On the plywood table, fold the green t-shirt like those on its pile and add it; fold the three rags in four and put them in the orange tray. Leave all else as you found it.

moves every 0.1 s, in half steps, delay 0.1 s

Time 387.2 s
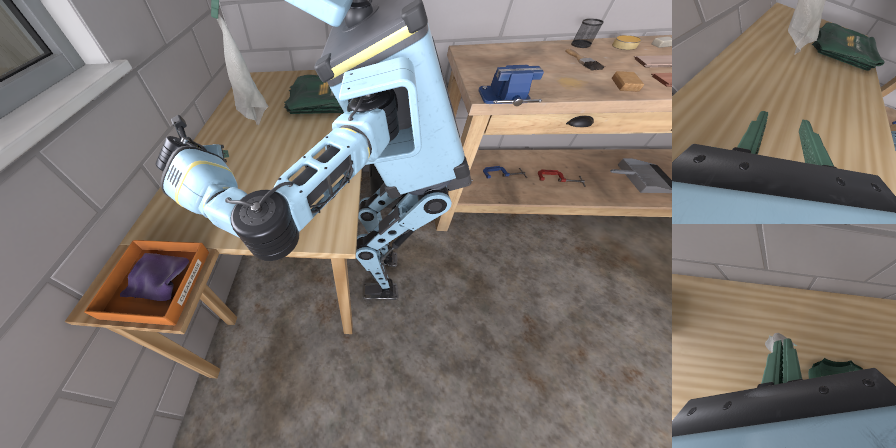C551 R398561516457590505480485597001e475542562 L401621420495558582600500506045e462593324

hold
hold
hold
hold
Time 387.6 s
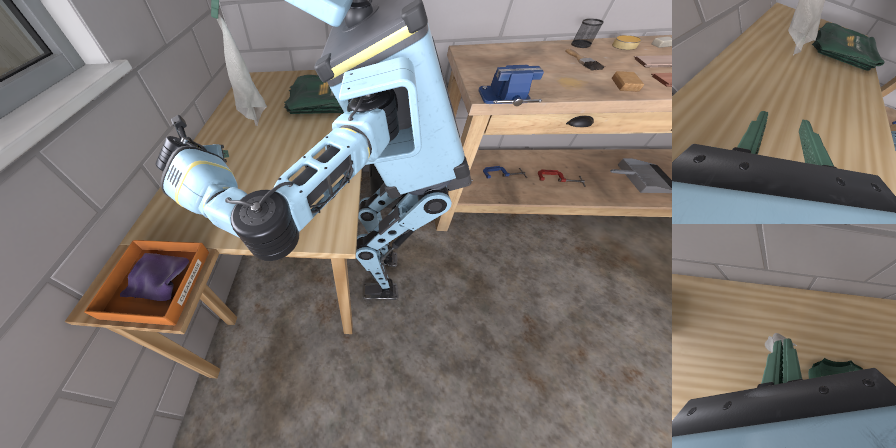C551 R398561516457590505480485597001e475542562 L401621420495558582600500506045e462593324

hold
hold
hold
hold
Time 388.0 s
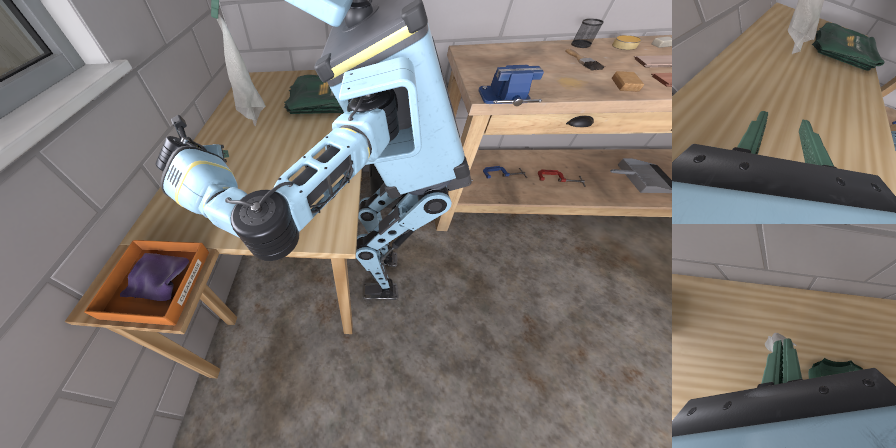C551 R398561516457590505480485597001e475542562 L401621420495558582600500506045e462593324

hold
L499504518507500501500
L495510539513500501500
L494516562520500500500
L494520575525500502500
L493520579528500503500e473540534
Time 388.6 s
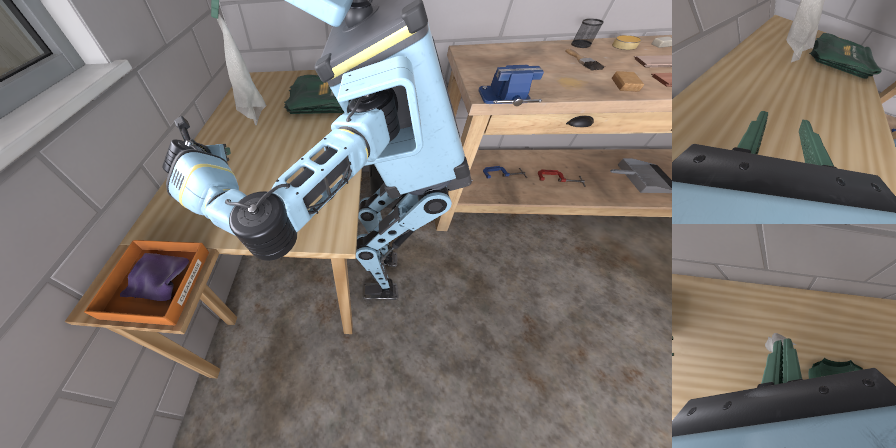C551 R398561516457590505480485597001e475542562 L401623428495550586600500506045e459596327

L495518579527500501500
L495518579527500501500
L495518579527500501500
L495520579529502501500
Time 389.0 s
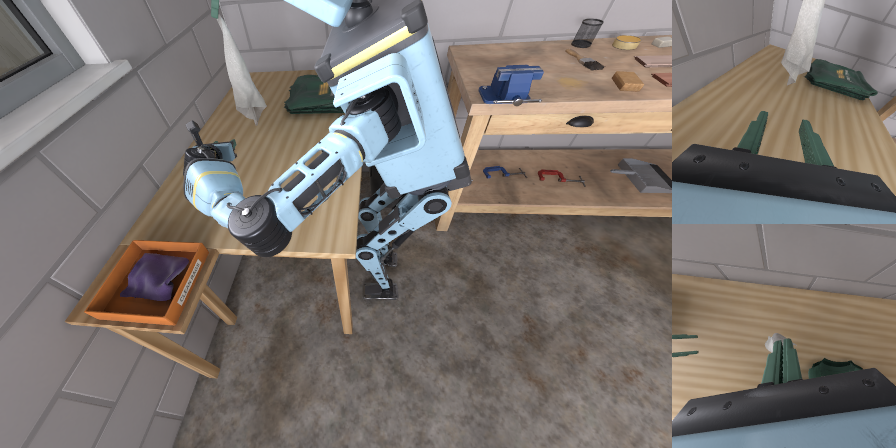C551 R398561516457590505480485597001e475542562 L399628445495532595600500505045e453607336

L497518578529502501500
L498516569525502502500
L497512558521502502500
L499508542516502502500
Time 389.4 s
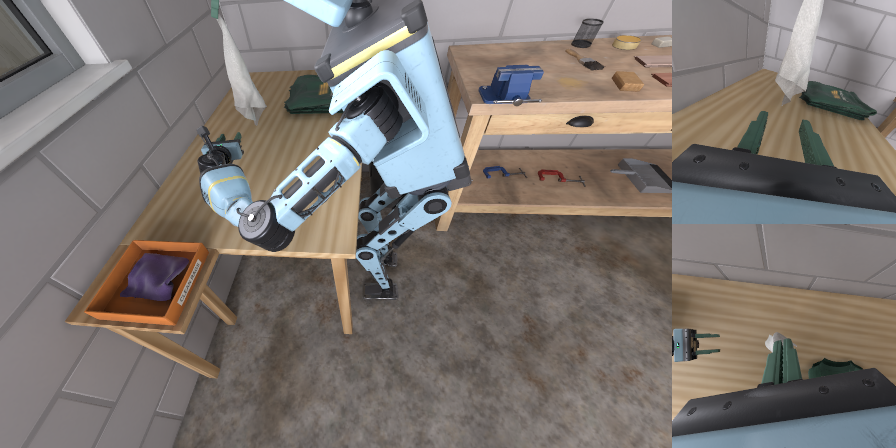C551 R398561516457590505480485597001e475542562 L398631461497512599600500503045e451622349

L500506530511500500500
L498502516
hold
L500500500501500502500
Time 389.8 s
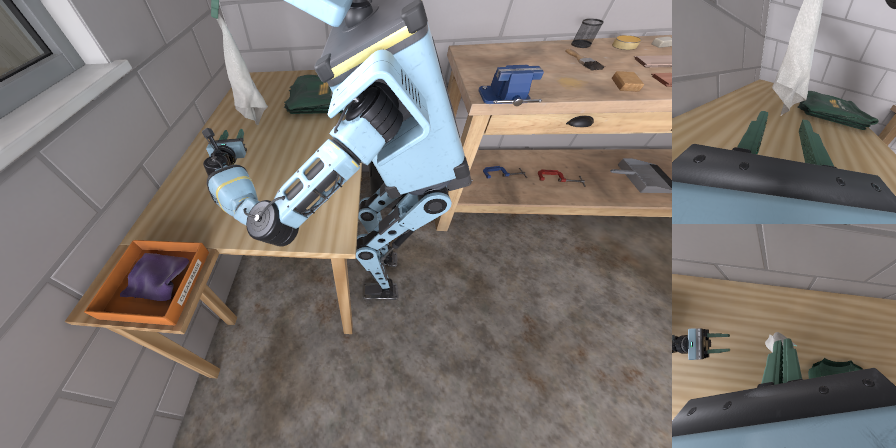C551 R398561516457590505480485597001e475542562 L398633468498504600600499502045e451629356

hold
hold
R499500498502492499500
R499500498506484499500
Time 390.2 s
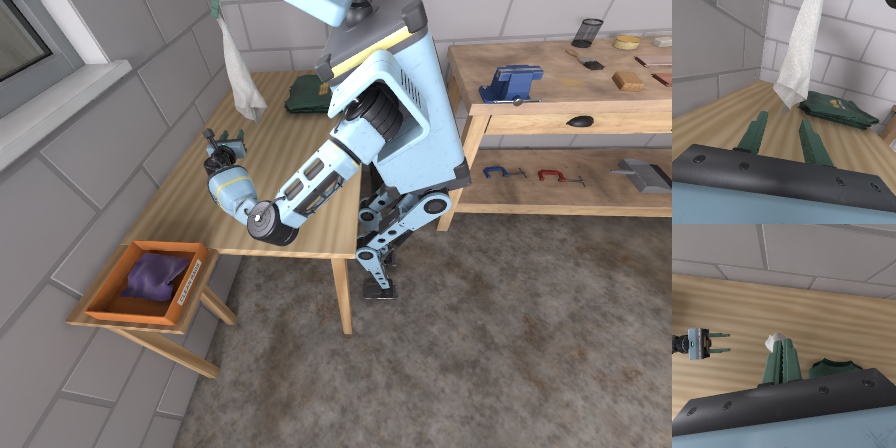C551 R398561516457590505480485597001e475542562 L398633468498503600600500502045e451629356

R497500497510476498500
R497500497513472499500
R497500497514470498500
R498500496514468498500
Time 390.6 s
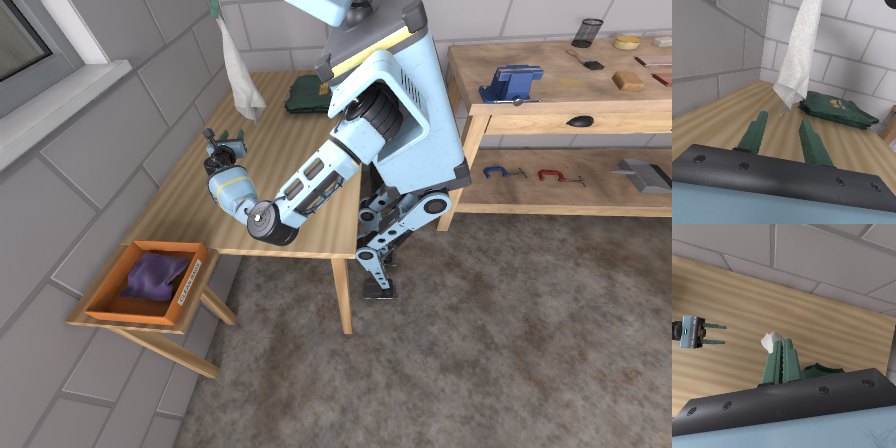C551 R397561516457590504465479591001e474542562 L398633468498503600600500502045e451629356

R498500496514468498500
R497500497513470499500
R497500497512470497500
R497500497514468496500
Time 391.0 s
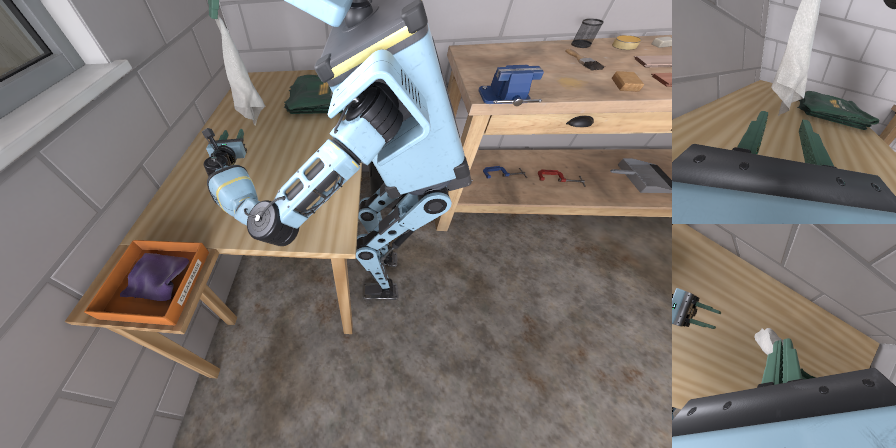C551 R397561515457590504445471578001e473543561 L398633468498503600600500502045e451629356

R497500497514468498500
R497500497514470498500
R497500497514470498500
R498500495514468498500e499496494
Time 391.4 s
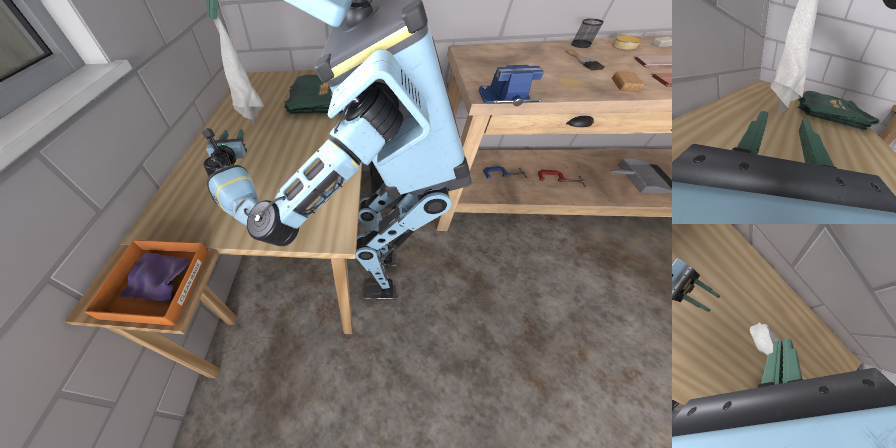C551 R396561514458591503428465560001e472543560 L398633468498503600600500502045e451629356

R498500495512468497500
R497500497512468497500
R497498497514468498500
R497500497514470498500
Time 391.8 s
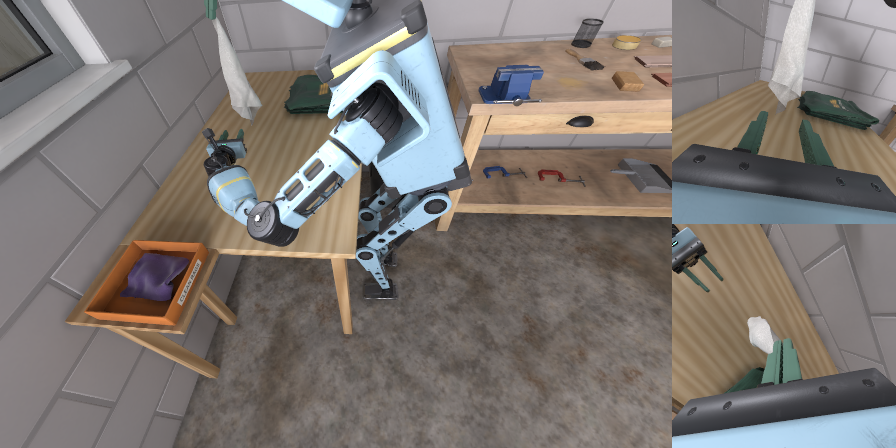C551 R395561513459591502415461537001e471543559 L398633468498503600600500502045e451629356

R497500497514470498500
R497500497514468498500
R498500496513468499500
R498500496512470497500
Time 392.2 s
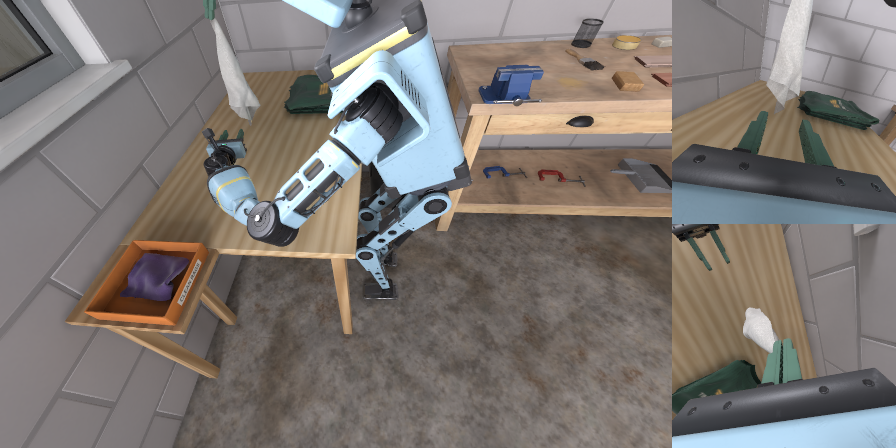C551 R394561513460592503409460512001e470543558 L398633468498503600600500502045e451629356

R497500497514470496500
R496500495514468498500
R497500497514468498500
R497500497514470498500
